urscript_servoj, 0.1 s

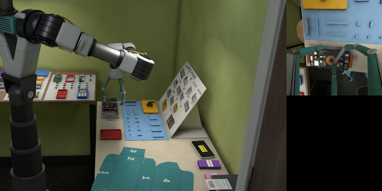R joints 56 47 -70 101 -119 82 38, 502 -161 877, 13 3 -99, -97 -22 -13, 75, tips 0 -43 199, 38 22 200, -39 22 200. Torso joints 460. Base. Camera -912 -1261 1677, 77 50 -39, 56 -82 4
servoj([0.9778, 0.8168, -1.2299, 1.7600, -2.0701, 1.4312, 0.6636])
rq_move(146)
set_thumb([0.000, -0.043, 0.199])
set_index([0.038, 0.022, 0.200])
set_middle([-0.039, 0.022, 0.200])
set_torso([0.460])
set_base([0.000, 0.000, 0.0000])

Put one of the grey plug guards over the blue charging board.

servoj([0.9812, 0.8277, -1.2528, 1.7871, -2.0485, 1.4054, 0.4871])
rq_move(168)
set_index([0.031, 0.021, 0.199])
set_middle([-0.032, 0.021, 0.199])
set_base([0.000, 0.000, 0.0001])
